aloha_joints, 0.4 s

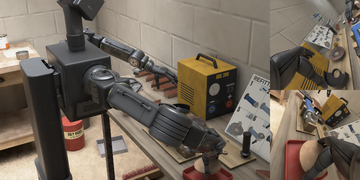R joints 92 83 -129 109 110 -24 -49, 399 -337 45, 0 0 -100, 62 79 0, 81, tips 12 -15 101, 18 96 101, 4 91 104, -10 90 102, -24 85 88. L joints 87 64 -108 113 63 -14 12, 530 160 169, 31 -22 -92, -57 74 -37, 81, tips 13 10 103, 18 -89 104, 3 -90 105, -11 -90 102, -24 -88 86. Torso joints 813. Base. Camera -284 -1181 856, 39 82 -41, 89 -45 -5
[1.526, 1.111, -1.886, 1.967, 1.105, -0.237, 0.212, 1.00, 0.013, 0.010, 0.103, 0.018, -0.089, 0.104, 0.003, -0.090, 0.105, -0.011, -0.090, 0.102, -0.024, -0.088, 0.086, 1.603, 1.453, -2.248, 1.900, 1.919, -0.420, -0.856, 1.00, 0.012, -0.015, 0.101, 0.018, 0.096, 0.101, 0.004, 0.091, 0.104, -0.010, 0.090, 0.102, -0.024, 0.085, 0.088, 0.813, 0.000, 0.000, 0.000]

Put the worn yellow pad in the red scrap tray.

[1.526, 1.111, -1.886, 1.966, 1.106, -0.236, 0.212, 1.00, 0.013, 0.010, 0.103, 0.018, -0.089, 0.104, 0.003, -0.090, 0.105, -0.011, -0.090, 0.102, -0.024, -0.088, 0.086, 1.522, 1.401, -2.237, 1.841, 2.033, -0.366, -0.988, 1.00, 0.008, -0.004, 0.103, 0.016, 0.083, 0.105, 0.004, 0.084, 0.105, -0.009, 0.082, 0.104, -0.024, 0.086, 0.087, 0.813, 0.000, 0.000, 0.000]
